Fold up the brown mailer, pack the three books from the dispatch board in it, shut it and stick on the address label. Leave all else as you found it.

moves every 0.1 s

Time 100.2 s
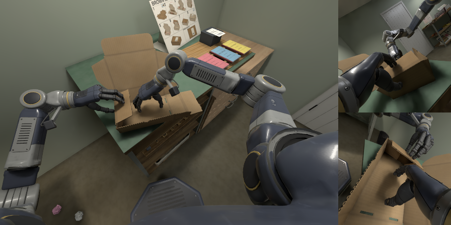C555 R479612337499600500402499483081t515500624i524594625m506598626r490540566l479539559e578575323 L447601330563575519428566478057t515489624i524417625m506416626r490460566l479461560e394609247 E486554

R503470492495511504500t500505500i500494500e509490498
R503476490494514506500t500505500i500495500e514497494
R504480490493515506500t500508501i500495501m500498500
R504480489493515506500t500502500i500499500m500499500 Lm500502499
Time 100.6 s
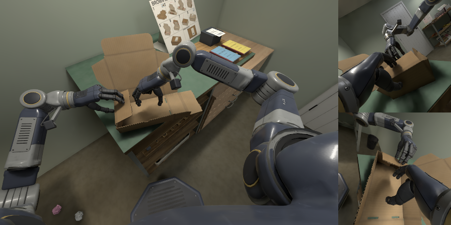C555 R480600333491599492400491502066t515506625i524588625m506588625r490540566l479539559e584572321 L447601330563575519428566478057t515489624i524417625m506417626r490460566l479461560e394609247 E486554

R503480489493515506500
R503480489493516506500
R504480489493516506500m500501500e514494492
R504482489493514505500e512493493
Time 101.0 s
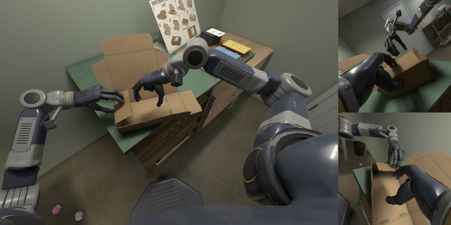C555 R481591328479597485405484527066t515506624i524588625m506587625r490540566l479539559e590570318 L447601330563575519428566478057t515489624i524417625m506417625r490460566l479461560e394609247 E486554

R502489493496508503500e507496496
R501496497499503501500
hold
Lm500501501
